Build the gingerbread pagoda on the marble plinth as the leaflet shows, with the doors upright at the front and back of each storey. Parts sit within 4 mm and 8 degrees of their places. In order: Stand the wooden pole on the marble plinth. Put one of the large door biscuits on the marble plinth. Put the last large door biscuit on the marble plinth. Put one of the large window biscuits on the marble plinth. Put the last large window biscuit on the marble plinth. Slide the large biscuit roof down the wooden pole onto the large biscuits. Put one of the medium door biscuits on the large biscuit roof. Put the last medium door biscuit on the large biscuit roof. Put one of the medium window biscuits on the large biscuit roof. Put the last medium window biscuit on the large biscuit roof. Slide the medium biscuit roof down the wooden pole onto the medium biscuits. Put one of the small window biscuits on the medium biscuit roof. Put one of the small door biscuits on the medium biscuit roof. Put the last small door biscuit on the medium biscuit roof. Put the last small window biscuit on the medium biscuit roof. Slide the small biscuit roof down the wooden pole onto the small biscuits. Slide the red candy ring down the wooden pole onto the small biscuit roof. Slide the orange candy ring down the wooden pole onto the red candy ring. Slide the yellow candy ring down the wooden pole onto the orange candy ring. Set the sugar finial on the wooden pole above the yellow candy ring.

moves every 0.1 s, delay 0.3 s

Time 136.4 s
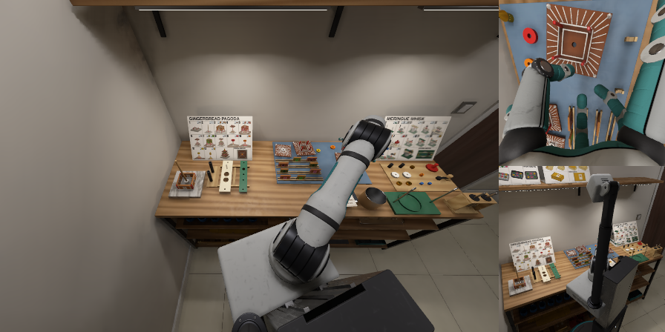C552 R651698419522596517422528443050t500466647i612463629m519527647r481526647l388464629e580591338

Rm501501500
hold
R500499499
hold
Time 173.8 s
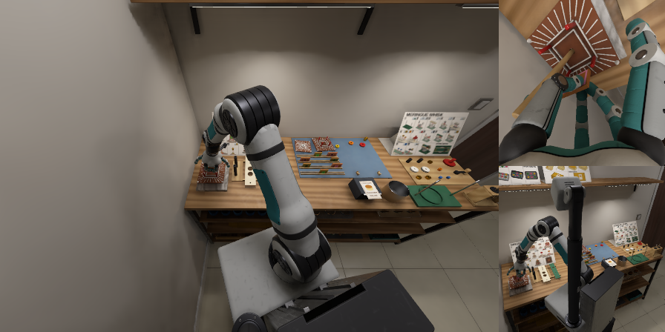C552 R444687389480598508501508400004t500491647i589471645m506508646r494508647l411471645e497555322

Rt502518489
R502500500t502518488
R503501499t502518488
R502502499t502518488
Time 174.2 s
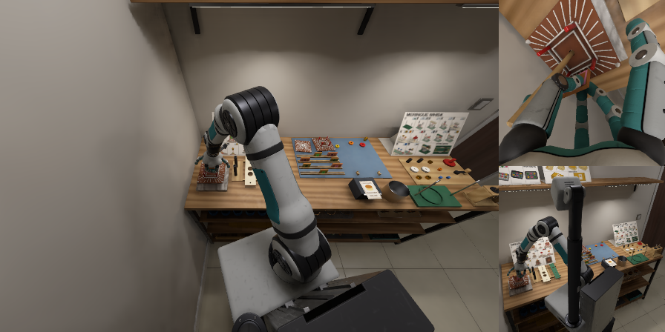C552 R444689389480598508501508400004t500491647i589471645m506508647r494508647l411471645e497556323

R501503499t502518488
R500504499500500499500t502518488
R500504500500500498500t502518488
R500504500500500497500t502518488
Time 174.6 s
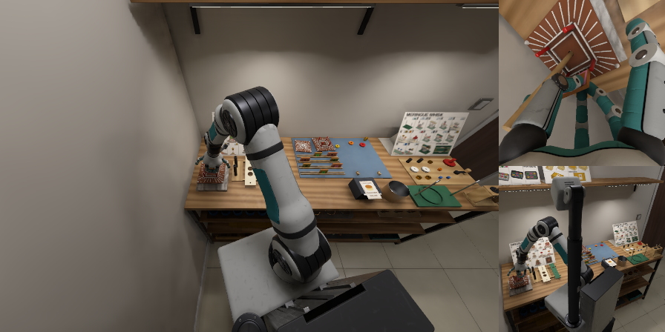C552 R444690389480598508501508400004t500491647i589471645m506508647r494508647l411471645e497557323

R501505499t502518488
R501505499t502518488
R501505499500500499500t502518488
R501505499t502518488
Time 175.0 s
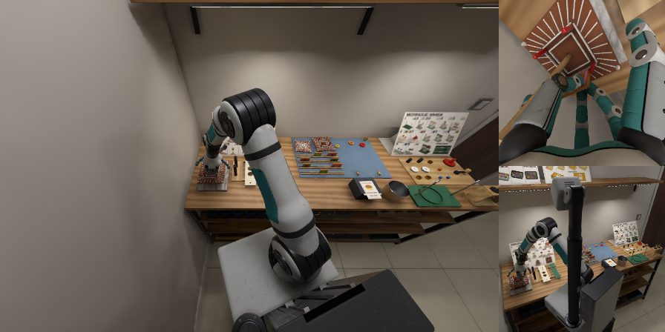C552 R444692389482598508501508400004t500491647i589471645m506509647r494508647l411471645e495558324

R501505499t503518488r513480483
R501504500t503518488
R501504500t503518488
R501504500t503518488
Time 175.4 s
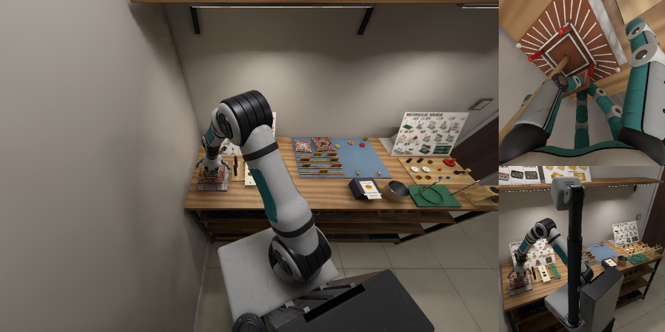C552 R444695389484598508501508400004t500491647i589471645m506509647r494508647l411471645e494559325

R501503499t503518488
Rt503518488
Rt503518488
Rt503518488
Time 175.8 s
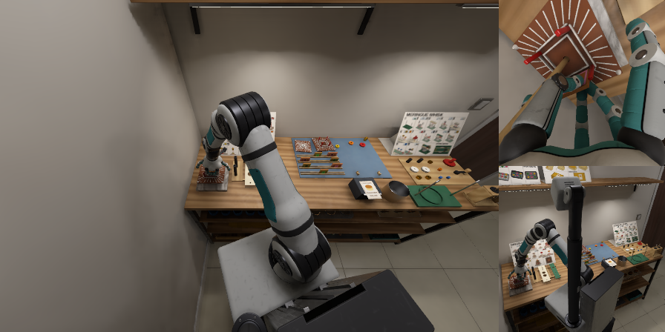C552 R444697389484598508501508400004t500491647i589471645m506508647r494508647l411471645e493561326

Rt503518488
R501501500t503518488
R501503500t503518488
R501504499500501499500t503518488
R501503499500501498500t503518488
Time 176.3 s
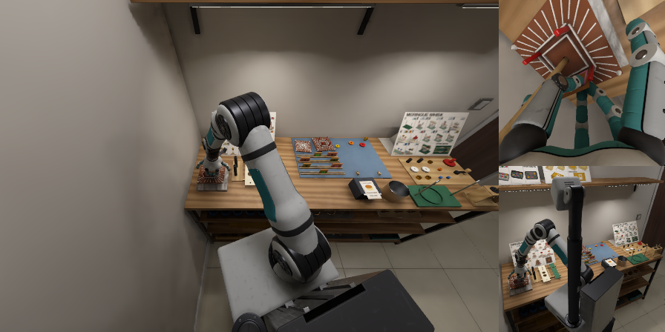C552 R444698389484598508501508400004t500491647i589471645m506508647r494508647l411471645e493561326

R501502499t503518488
Rt503518488
Rt503518488m491490492
Rt503518488
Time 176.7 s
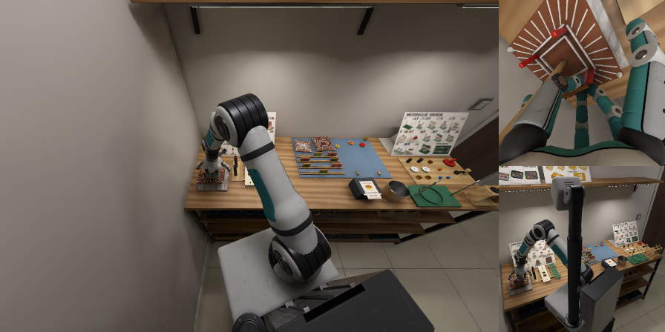C552 R444700389486599508501508400004t500491647i589471645m506508647r494508647l411471645e492562327

Rt503516490m492491493r512481485
Rt501508496m496496497r506491494
Rt500499500m501500500r500501500
hold
Rm500501500r500500499
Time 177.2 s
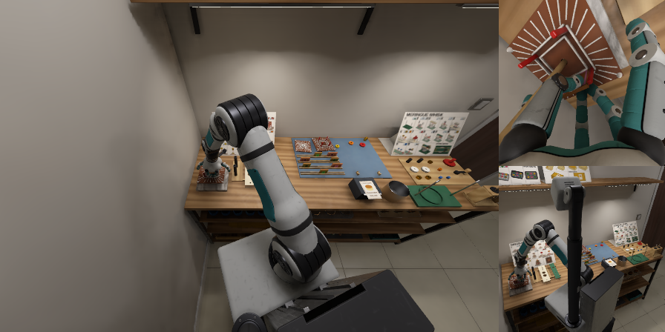C552 R444700389486599508501508400004t500491647i589471645m506509647r494508647l411471645e492562327

Rt500500499m500501499r500500499
Rt500498499i502499499m501501499r499501499l498499499
Rt500494500i506498497m503504500r497504500l494498497
Rt500492499i514495492m503505500r496505500l486495492
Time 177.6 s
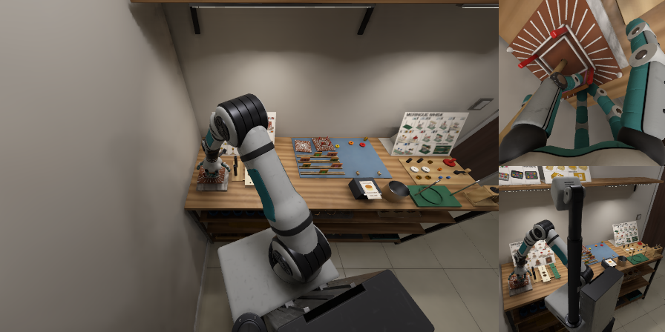C552 R444700389486599508501508400008t500489647i589471645m507510647r493510647l411471645e492562327

Rt500495500i516495490m502503500r497504500l484495490
Ri514495490l486495490
Ri509497493l491497493
Rt500501500i507498495l493498495
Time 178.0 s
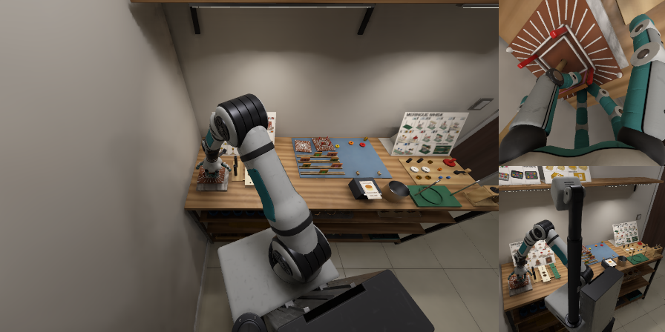C552 R444700389486599508501508400016t500483647i595469642m510513646r491512647l405469642e492562327

hold
hold
R501486498t500499500i501499499m501501500l499500499
R502472497500501500500t500499500
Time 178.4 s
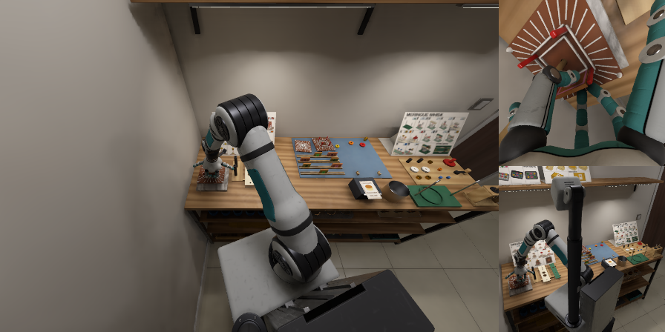C552 R444700389486599508501508400020t500482647i611464631m510514646r489515646l389464631e492562327

R504464493499506500500
R508462490498514499500
R518455492498521499500
R530451498498525499500
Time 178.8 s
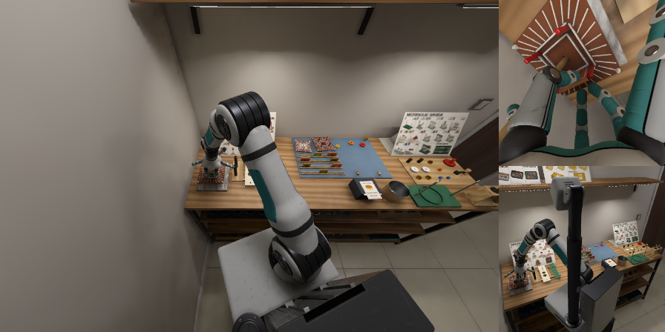C552 R444692388486599508499508400021t500481647i613463629m511515646r489515646l388464629e495557322

R546459504497528499500
R557473509497529499500
R562486512498529499500
R564495512498528499500
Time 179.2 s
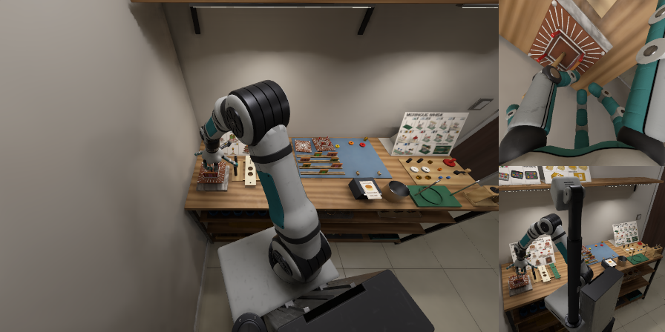C552 R451676386489599509473506404021t500481646i613463629m511515646r489515646l387464629e502549315

R565501512499527499500
R566504512499527498500
R566506512499527498500
R566508512499527499500
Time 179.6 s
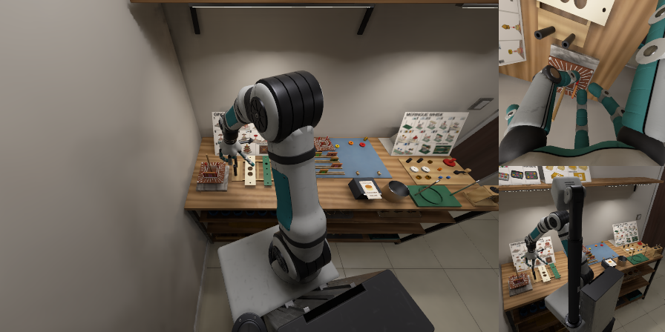C552 R475669390494599509436503423021t500481646i613463629m511515646r489515646l387464629e512543311

R565510512499528499500
R564510512499528499500
R564511512500528499500
R564513512500527499500
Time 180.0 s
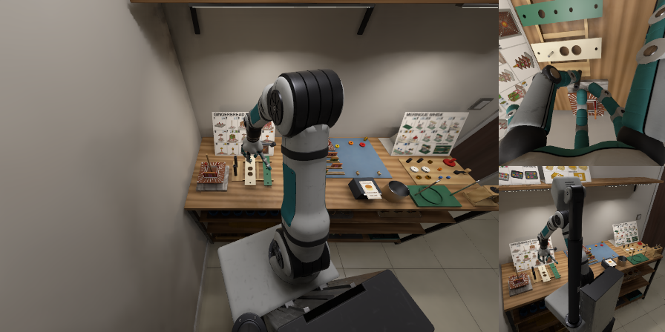C552 R506672396499600509409503459021t500481647i613463629m511515646r489515646l387464629e523544315

R564514512500527498500
R564514512500527498500
R563515512500527499500
R562516511500526499500
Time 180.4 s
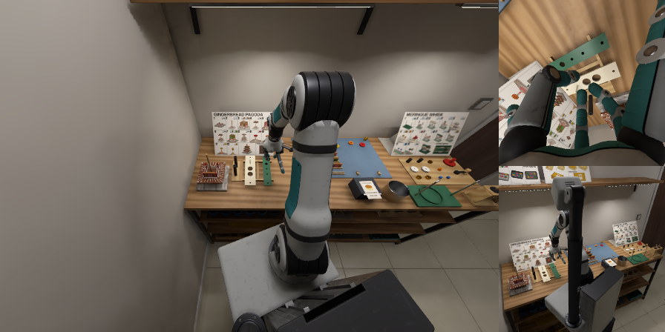C552 R533677401503600507400503499021t500481647i613463629m511515646r489515646l387464629e531548322

R560516511499526498500
R558515510500525498500
R555515510500524499500
R553514509500524499500
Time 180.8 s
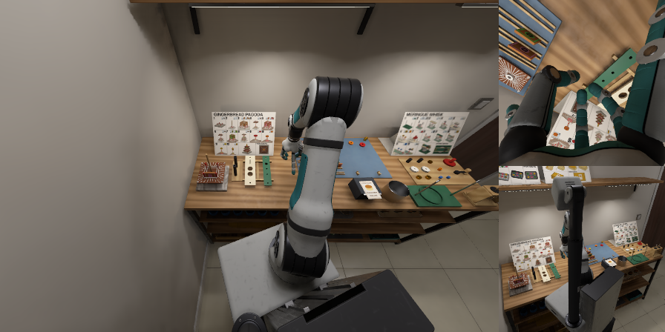C552 R559684406506600504407504537021t500481647i613463629m511515646r489515646l387464629e542555330

R552514509500523498500
R550513509500522498500
R548512509500521498500
R546512508500521498500
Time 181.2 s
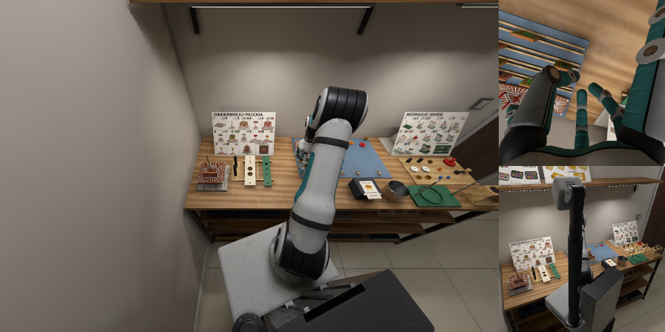C552 R583690411508600501427506568021t500481647i613463629m511515646r489515646l387464629e552565336

R544512507500521498500
R543512507501520498500
R542511507501519498500
R540510507500518498500
